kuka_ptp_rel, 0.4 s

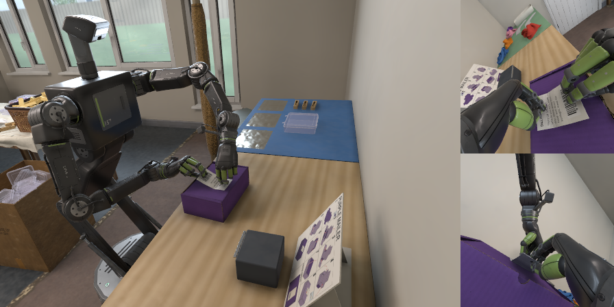R joints 16 18 -64 105 -79 -66 90, 482 -23 113, 91 -1 -40, 40 -1 91, 0, tips 15 41 124, 24 52 125, 5 52 125, -10 43 55, -22 42 51. L joints 98 12 -124 65 -38 35 131, 567 -21 98, 1 -1 -100, -26 97 -1, 0, tips 16 -44 119, 25 -45 123, 5 -44 122, -10 -42 57, -22 -41 52. Torso joints 420. Base. Camera 971 -784 658, -39 80 -46, 91 40 -8

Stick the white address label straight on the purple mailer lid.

R: PTP_REL {A1 0.03, A2 -0.01, A3 0.02, A4 -0.05, A5 0.03, A6 0.03, A7 0.02}
L: PTP_REL {A1 0.94, A2 0.77, A3 -0.89, A4 2.89, A5 -0.39, A6 -1.67, A7 1.19}
L: GRIP(2.5)
L: SET_thumb({thumb_x -3.0, thumb_y 21.1, thumb_z 6.5})
L: SET_index({index_x 3.8, index_y -10.1, index_z 4.4})
L: SET_middle({middle_x 0.4, middle_y -10.0, middle_z 5.1})
L: SET_ring({ring_x 0.1, ring_y 0.0, ring_z 1.2})
L: SET_little({little_x -0.3, little_y 0.0, little_z 0.2})
